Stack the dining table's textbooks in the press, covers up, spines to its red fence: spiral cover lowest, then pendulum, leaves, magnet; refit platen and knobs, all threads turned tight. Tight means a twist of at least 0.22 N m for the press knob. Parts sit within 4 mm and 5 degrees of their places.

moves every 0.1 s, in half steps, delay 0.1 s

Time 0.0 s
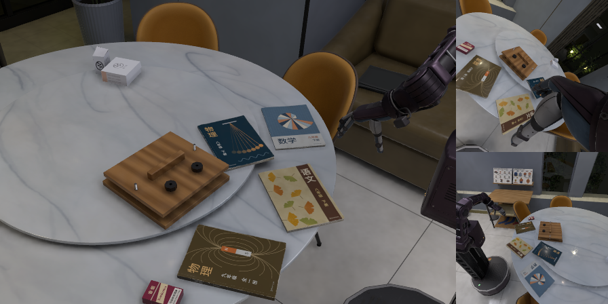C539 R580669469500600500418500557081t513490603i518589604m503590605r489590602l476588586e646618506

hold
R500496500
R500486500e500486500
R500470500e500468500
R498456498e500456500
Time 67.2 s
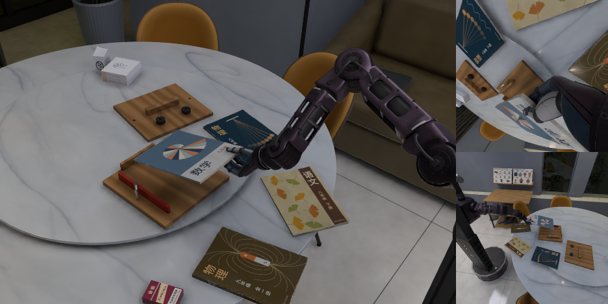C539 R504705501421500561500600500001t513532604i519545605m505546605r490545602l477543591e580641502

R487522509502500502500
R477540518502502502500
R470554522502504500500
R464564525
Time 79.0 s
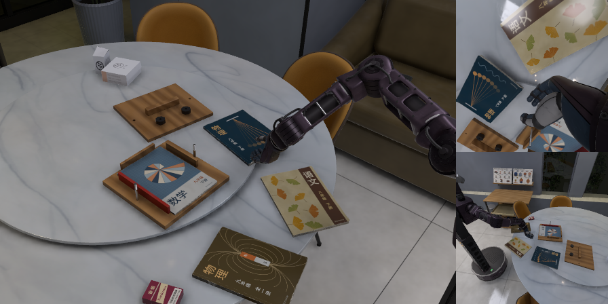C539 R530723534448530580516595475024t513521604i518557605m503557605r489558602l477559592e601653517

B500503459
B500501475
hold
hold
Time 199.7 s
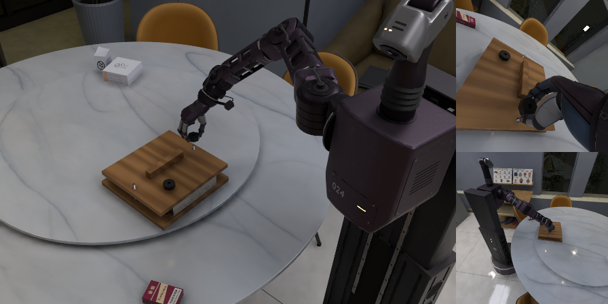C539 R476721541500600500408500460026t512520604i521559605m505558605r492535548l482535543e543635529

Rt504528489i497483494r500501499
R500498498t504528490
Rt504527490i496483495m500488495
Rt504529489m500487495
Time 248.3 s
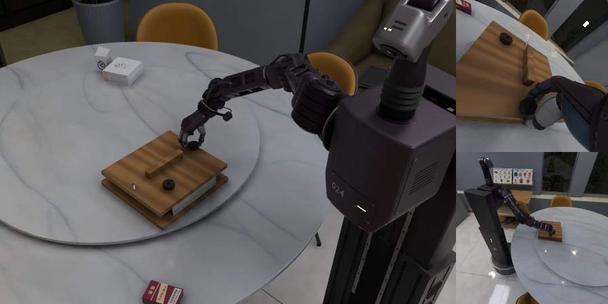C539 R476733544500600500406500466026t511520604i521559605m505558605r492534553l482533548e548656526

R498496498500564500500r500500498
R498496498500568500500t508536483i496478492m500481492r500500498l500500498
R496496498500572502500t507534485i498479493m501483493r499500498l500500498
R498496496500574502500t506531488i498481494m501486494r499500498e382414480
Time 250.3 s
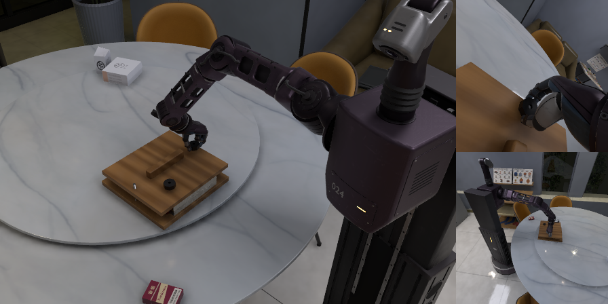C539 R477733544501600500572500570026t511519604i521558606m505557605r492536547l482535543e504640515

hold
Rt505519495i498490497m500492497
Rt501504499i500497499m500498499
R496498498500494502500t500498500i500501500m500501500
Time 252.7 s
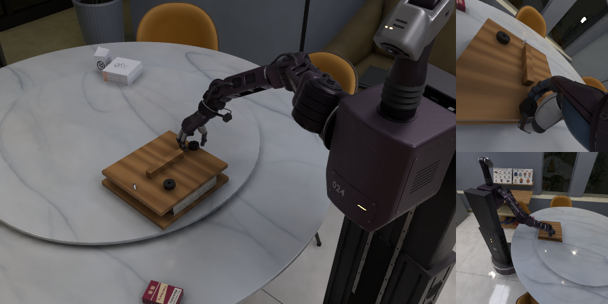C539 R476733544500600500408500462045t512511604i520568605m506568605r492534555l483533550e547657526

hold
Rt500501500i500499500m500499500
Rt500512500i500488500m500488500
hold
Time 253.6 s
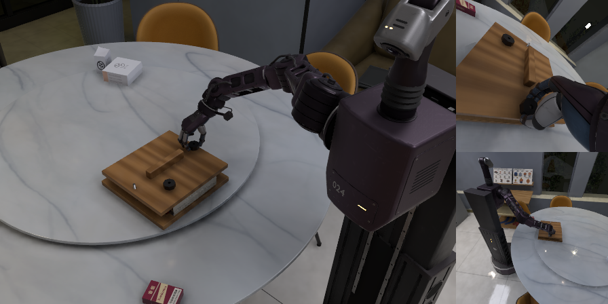C539 R476733544500600500408500461027t513520604i520559605m505560605r492534553l482533549e547657526

R498498498500534500500t504538482i497479493m499480492r500500498l500500498e515486507
R496498498500554500500r500500498
R496496500502570500500r500500498l501500498
R494496500500576502500r500500498
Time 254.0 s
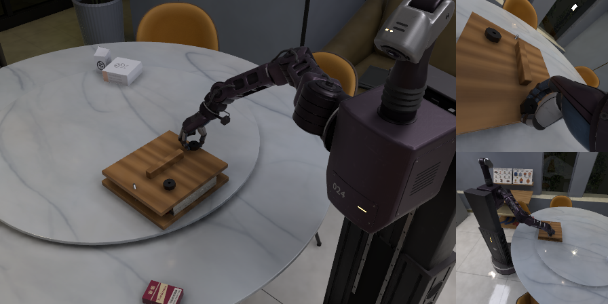C539 R476733544501600500400501495026t512520604i520558605m503559605r492534551l482533546e547648528

R496496498498572504500
R496496496500568502500t505537483i498482494m501483493r500500498l500500498e384416480
R496498496500572500500t505536484i499484494m501484493
R496498498502586500500t506534486i499485495m501485494r499501498e414470470
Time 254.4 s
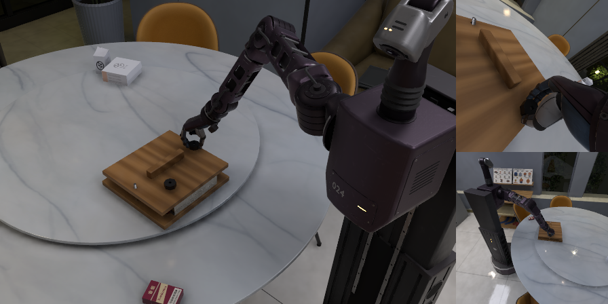C539 R476733544500600499407500537026t510519604i519557605m504558605r492534549l483533545e531632527

R498498498502598500500t506533487i498486496m500485494l500501499
R500498500502606500500t508532488i498488496m500486494
R502498500502602500500t508530489r500501499
R502498498500580498500t509529490i498489497m500487495l500501499
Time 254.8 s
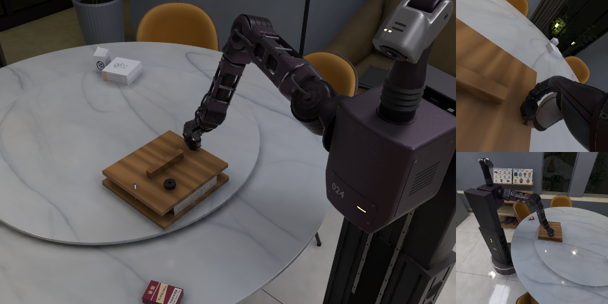C539 R476733544499600500459500591026t508519604i521556605m506559605r491535547l482534543e515629521

R502498496500554498500r500501499
R502498496500528500500t509529489i497488496m499485494
Rt509530488i497486495
hold
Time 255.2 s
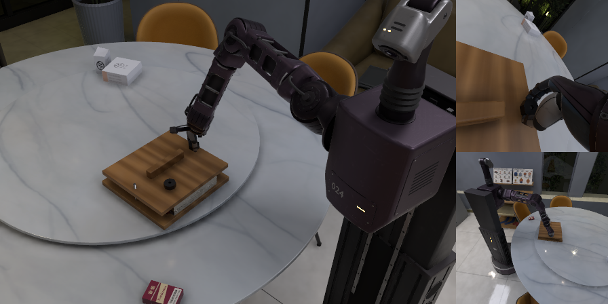C539 R476733544500600500483500599026t510520604i521558605m506560605r492536547l482535542e513630520

Rt508532487i497484495m499483493
Rt508533486i497483494
Rt508534485m499482492
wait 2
Rt508535485m498482493
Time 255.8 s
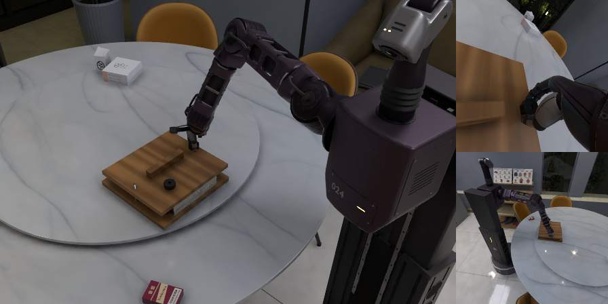C539 R476733544500600500483500599026t511520604i521558605m506559605r492536547l482535542e513630520

Ri497482494
hold
hold
R502496496500516500500t507537483i497481493m500481492
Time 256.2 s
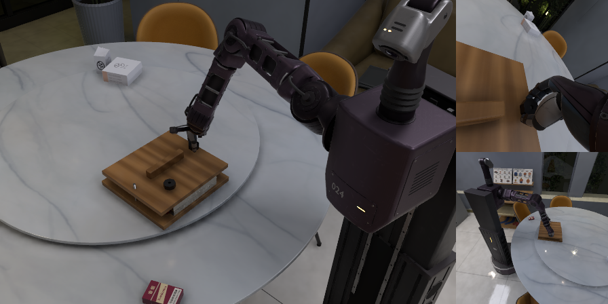C539 R476733544500600500483500599026t512520604i521558605m504559605r492536547l482535542e513630520

R502496496500532500500t507538482i497480493
R500498498500554500500t506539481
R500498498500570500500
R500496496500562498500
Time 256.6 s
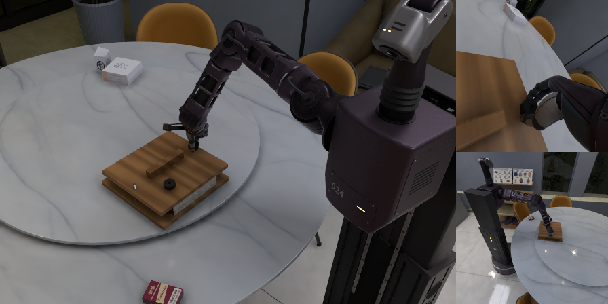C539 R476733544499600500511500599026t512520604i521557605m504559605r492536547l482535542e511632519

R502498496500544498500
R502498496500524500500
hold
hold
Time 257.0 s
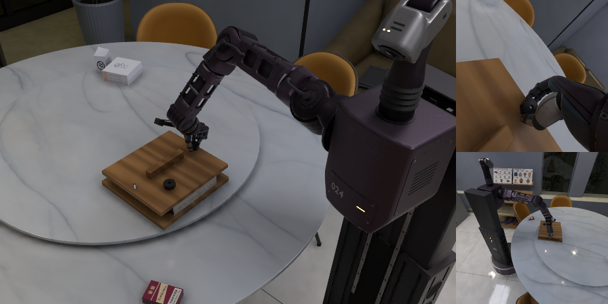C539 R476733544500600500537500593026t512520604i521558605m504559605r492536547l482535542e508635518

R502496498500514500500
R502496498502532500500
R502498498502554500500
R502498498500568500500
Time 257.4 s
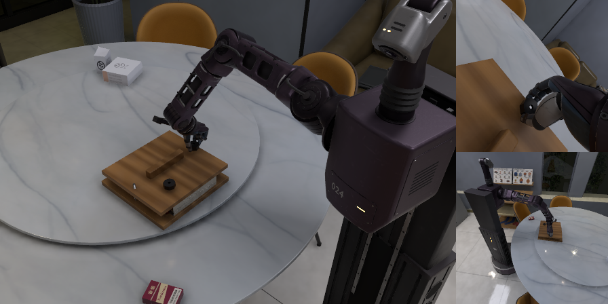C539 R476733544500600500551500586026t513520604i521558605m504559605r492536547l482535542e507636517

R500496498500560500500
R502496496500544500500
R504496494500524500500t511538481m500479490
hold
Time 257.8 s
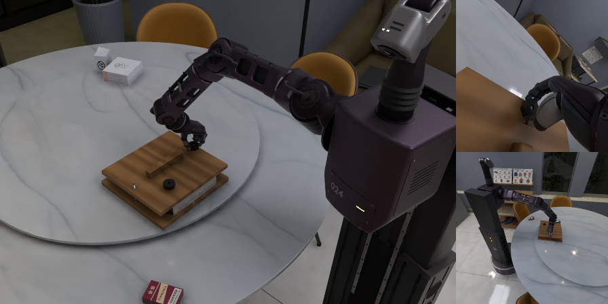C539 R476733544500600500579500561025t506521604i522556605m506560605r492536547l482535542e503641514

Rt515538481
R504496498
hold
Rt515539480i495481492
R504496498500506500500
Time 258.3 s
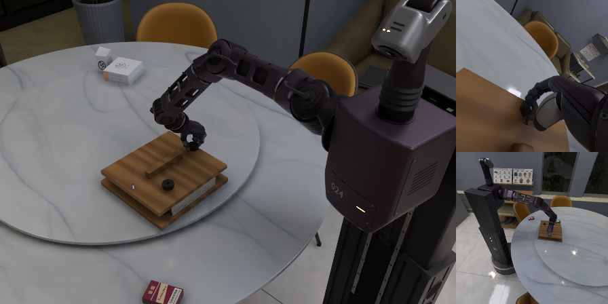C539 R476733543500600500580500560025t507520604i522556605m509560605r492536547l482535542e502641513

R504496496500516500500t516539480
R504496496500534500500
R504496496500550500500t518540479m495478490
R504496496500552500500
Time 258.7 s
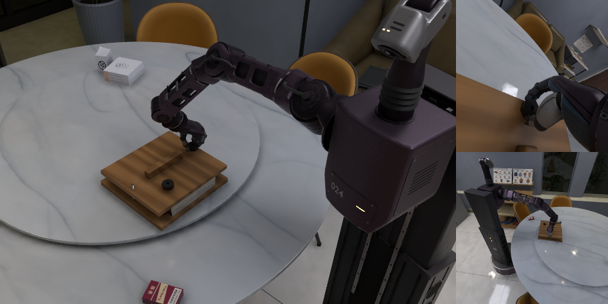C539 R475733543500600500588500547025t505521603i523555605m509560605r492536547l482535542e501643512

R506496494500544500500
R508496495500530500500
R506496500i494481492m501480491
hold
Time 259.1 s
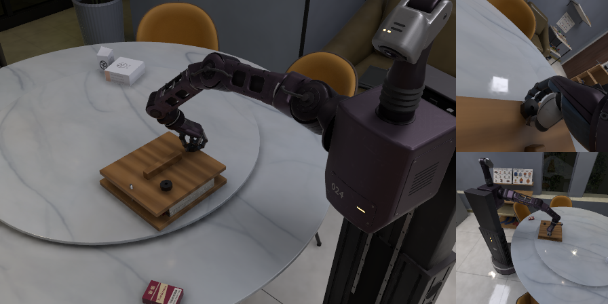C539 R475733543500600500597501523023t502521603i522554604m504558605r492536547l482535542e499648509

hold
Rt523540479i497482493
Rt518533487i498486495m498485494
Rt507511499i499495499m499495499
Rt500499500i499501500m500501500
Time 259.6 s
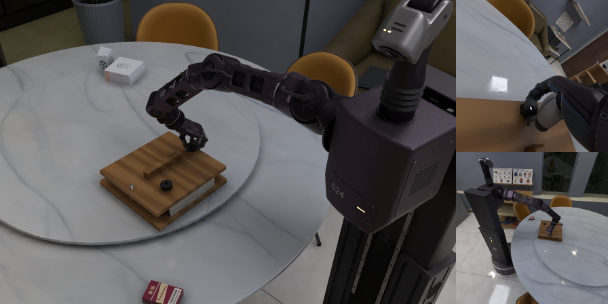C539 R476733543500600500597500522024t502521603i520556605m506558605r492536547l482535542e498648509

Rt500497500i499503500m501503500
Rt501495500i499505500m501505500
Rt508486500i500516500m500515500r500500503l500499503
Rt511487500i500512500m499510500r500499503
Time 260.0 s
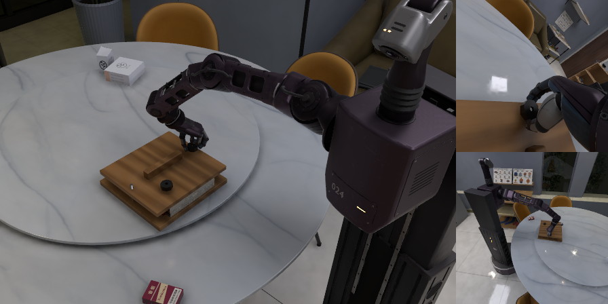C539 R476733543500600500598500522033t501515603i519560605m507563605r492536547l482535543e498648509

Rt509494501i500507500m498505500r500498506l500498505
Rt505501501m499499500r500499503l500499502
Rl500500501
Rr500500502l501500501
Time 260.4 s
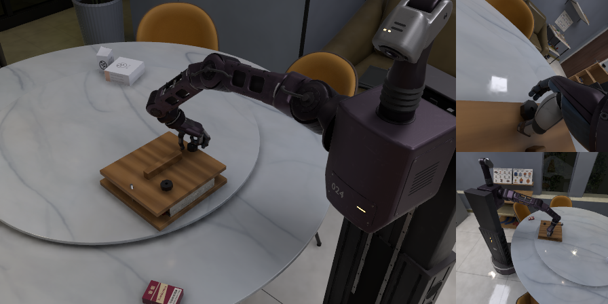C539 R476733543500600500598500522050t512508604i520570605m506570605r492534552l481533547e498648509

hold
R502494498
R502484498r500500502l500500501
R502474498l500500501
R502474498l500500502
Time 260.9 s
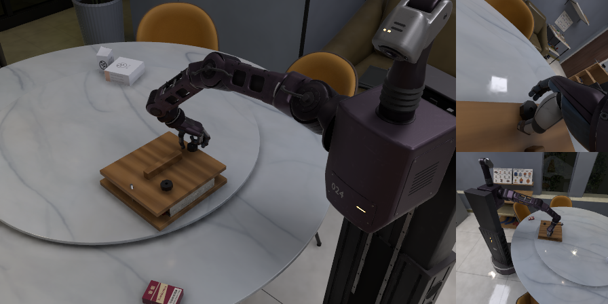C539 R476732543500600500598500522049t512508604i520570605m506570605r492534554l482533548e499647510

R502480496
R500482496
R500482496e500492502
R502482498e502492502
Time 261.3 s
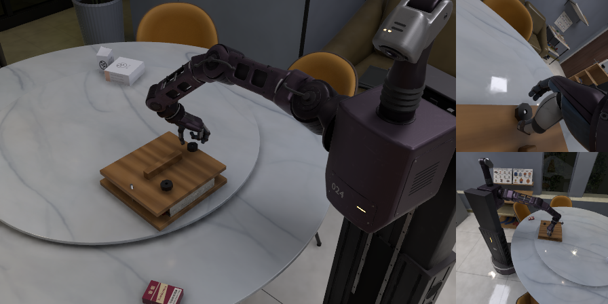C539 R476728543500600500598500522049t512508604i520570605m506570605r492534555l482533550e501644512

R502488498e502494502
R502494500e500500500
R500496498e498502500
Re498502498
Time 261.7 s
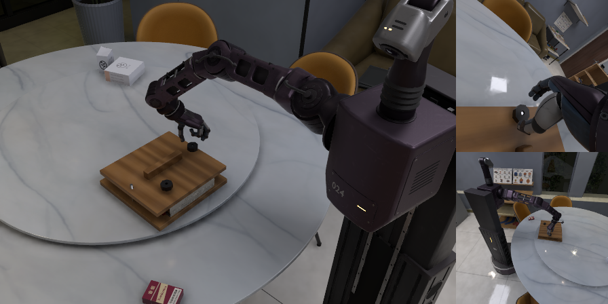C539 R476725543500600500598500522049t512508604i520570605m506570605r492534555l482533550e501642512

Re496502498
Re496502496
R502498498e496502496
Re498502498
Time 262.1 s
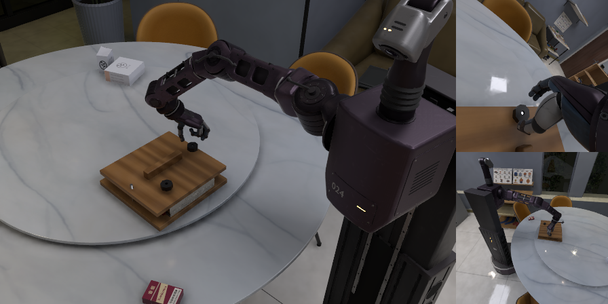C539 R476725543500600500598500522049t512508604i520570605m506570605r492534555l482533550e501642512

Re498500498
hold
hold
hold
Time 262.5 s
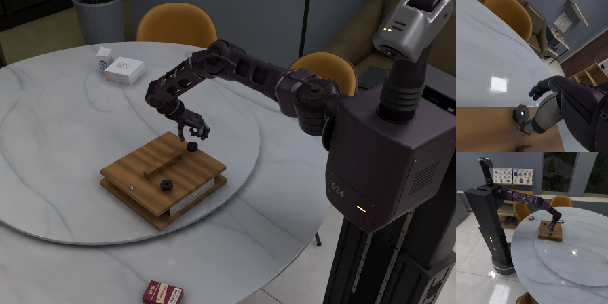C539 R476725543500600500598501522049t512508604i520570605m506570605r492534555l482533550e501641512

hold
hold
B504500499
B516500495
B529501490
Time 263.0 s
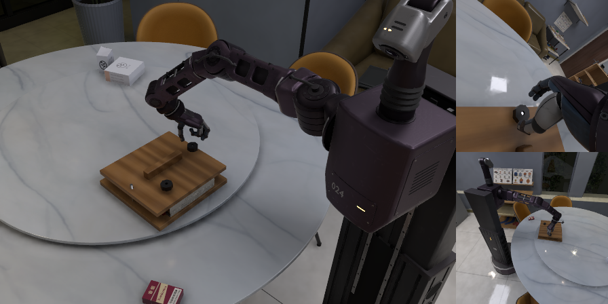C539 R475725543499600500598501521049t512508604i520570605m506570605r492534555l482533550e501641512

B534501489
B528501491
B513501496
hold
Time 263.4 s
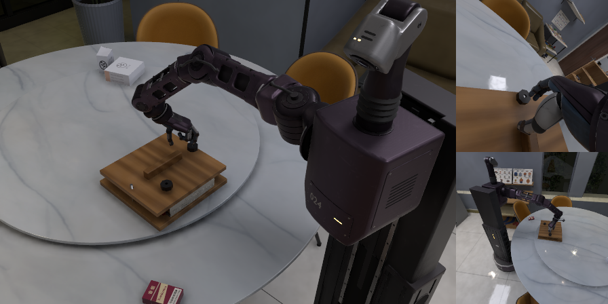C539 R467725538500600500598500519049t512508604i520570605m506570605r492534555l482533550e493641507

hold
hold
hold
hold
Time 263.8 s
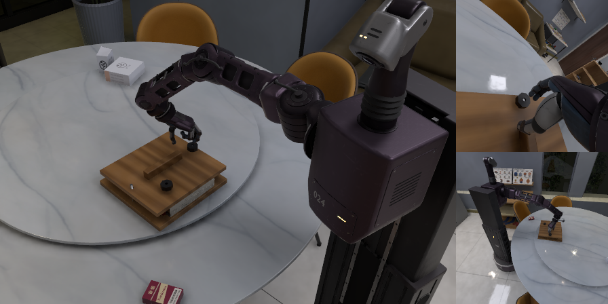C539 R469725539499600500598501519049t512508604i520570605m506570605r492534555l482533550e493641507

hold
hold
hold
hold
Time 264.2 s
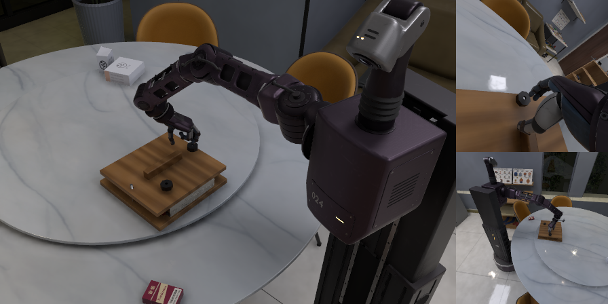C539 R469725539500600500598500519049t512508604i520570605m506570605r492534555l482533550e493641507

hold
hold
R502498498500498500500
R506500504500490502500
R511506511498478502500
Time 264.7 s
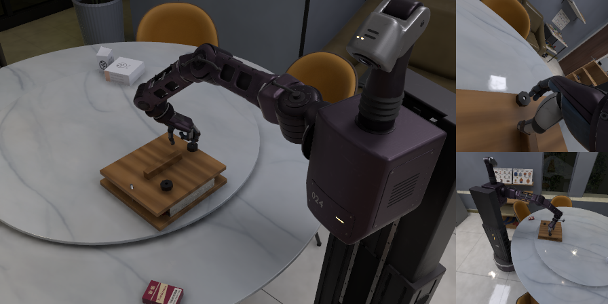C539 R469725539500600500598500519049t512508604i520570605m506570605r492534555l482533550e493641507

R514510521494460504500
R514510527492442507500
R508504527491424511500e542470529
R497494520491406513500
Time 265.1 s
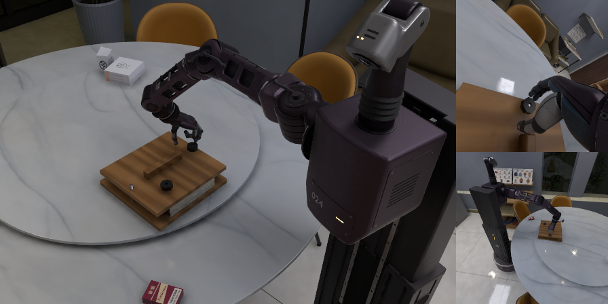C539 R471727543497600496590504544049t512508604i519570605m506570605r492534555l482533550e498639510

R482480507491388515500
R467464484491374515500e556438522
R455446459495364516500e549428515
R447428428499356516500e549420507
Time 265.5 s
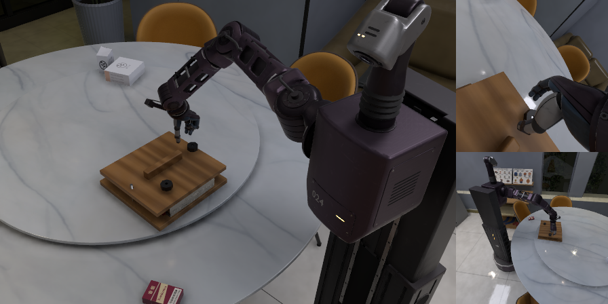C539 R466723544496599485521516596049t512508604i519570605m506570605r492534555l482533550e512625517

R449414399503354516500e550420500
R461408378509354513500e546420493
R478412365513360513500e539424487
R494422366513374513500e531432482
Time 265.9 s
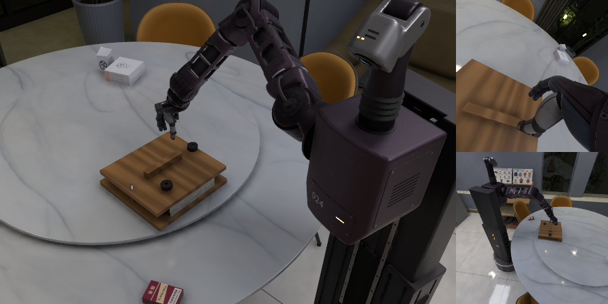C539 R458708527502599487435511575049t512508604i519570605m506570605r492534555l482533550e520613517

R509436375513392509500
R517452397511414507500
R517466425506438504500
R513482457502464502500
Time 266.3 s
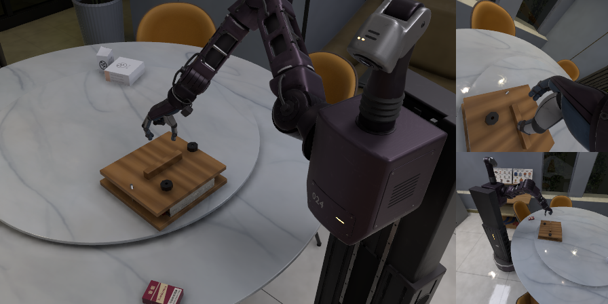C539 R459693500500600499400500501049t512508604i519570605m506570605r492534555l482533550e526599512

R505494482
R500498494
hold
hold
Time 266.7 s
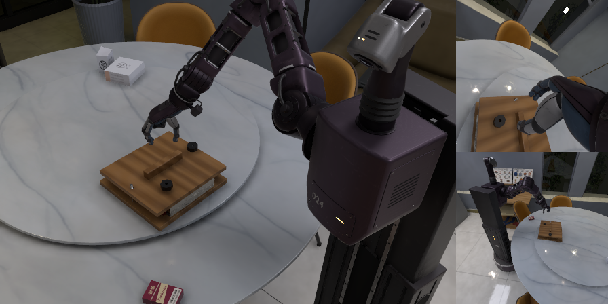C539 R460692497500600500400500491049t512508604i519570605m506570605r492534555l482533550e526598512

R502502498t501499500i500501500m500501500
R502512498
R500528498t500499500
R500550500
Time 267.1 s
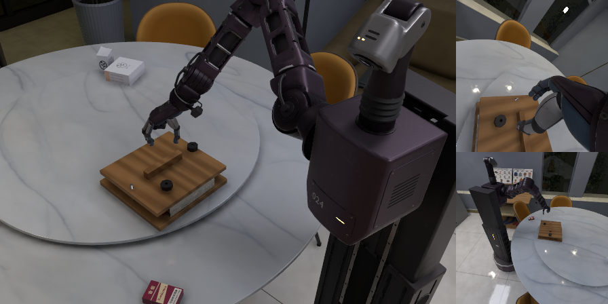C539 R460693497500600500400500491050t513508604i520571605m506571605r492534555l482533550e526599513

R500570500
R500582498502500500500
R500586496
R500584496
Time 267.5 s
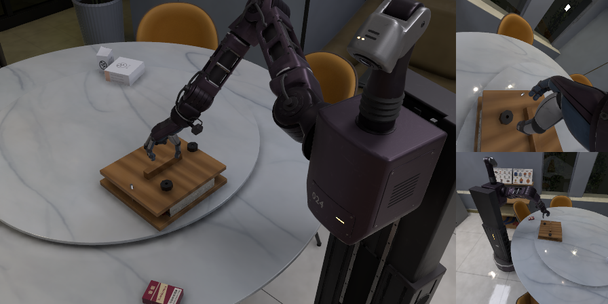C539 R460710497500600500400500491051t512507604i520571605m506571605r492534555l482533550e524617519

R500578496
R500560496
R500540498
R502520498
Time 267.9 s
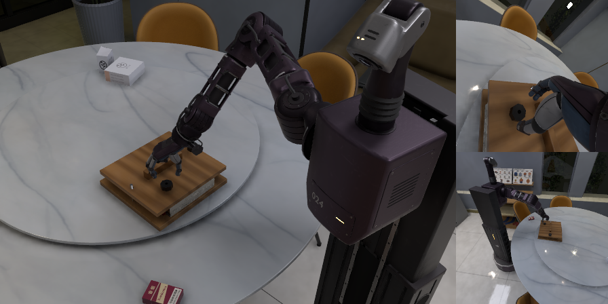C539 R460723497500600500400500491051t512507604i520571605m506571605r492534555l482533550e522627520

hold
hold
hold
R498506498
R498516500
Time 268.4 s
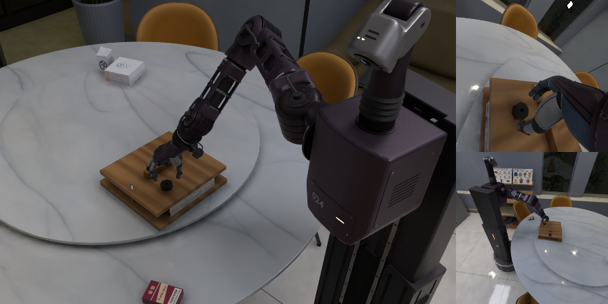C539 R460724497500600500400500491051t512507604i520571605m506571605r492534555l482533550e521630520

R498528500
R498534498
R498530498
R500522498e490512497
